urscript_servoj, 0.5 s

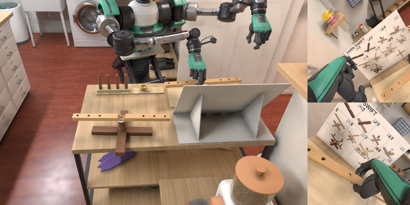R joints 95 6 -86 89 50 -96 93, 522 88 119, 0 1 -100, 97 -24 0, 22, tips 14 30 124, 24 66 125, 6 67 125, -10 42 56, -22 41 51. L joints 102 49 -62 76 82 -85 3, 617 278 308, -1 0 -100, -93 37 1, 32, tips 16 -15 109, 16 -80 109, 6 -44 74, -10 -40 66, -22 -39 60. Torso joints 232. Base. Camera 1340 -564 757, -71 36 -61, 43 90 3
servoj([1.6563, 0.1093, -1.5007, 1.5495, 0.8692, -1.6807, 1.6224]) # right
rq_move(197) # right
set_thumb([0.014, 0.030, 0.124]) # right
set_index([0.024, 0.066, 0.125]) # right
set_middle([0.006, 0.067, 0.125]) # right
set_ring([-0.010, 0.042, 0.056]) # right
set_little([-0.022, 0.041, 0.051]) # right
servoj([1.7780, 0.8580, -1.0743, 1.3196, 1.4336, -1.4776, 0.0593]) # left
rq_move(170) # left
set_thumb([0.016, -0.015, 0.109]) # left
set_index([0.016, -0.080, 0.109]) # left
set_middle([0.006, -0.044, 0.074]) # left
set_ring([-0.010, -0.040, 0.066]) # left
set_little([-0.022, -0.039, 0.060]) # left
set_torso([0.232])
set_base([0.000, 0.000, 0.0000])

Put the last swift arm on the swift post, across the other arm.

servoj([1.6616, 0.5674, -1.4600, 1.8087, 0.9745, -1.3692, 1.1661]) # right
rq_move(236) # right
set_thumb([0.017, 0.058, 0.113]) # right
set_index([0.022, 0.049, 0.119]) # right
set_middle([0.006, 0.052, 0.119]) # right
set_ring([-0.010, 0.043, 0.055]) # right
set_little([-0.021, 0.041, 0.051]) # right
servoj([1.7659, 0.8608, -1.0774, 1.3127, 1.4280, -1.4595, 0.0472]) # left
rq_move(169) # left
set_thumb([0.016, -0.014, 0.109]) # left
set_index([0.016, -0.079, 0.110]) # left
set_little([-0.021, -0.039, 0.059]) # left
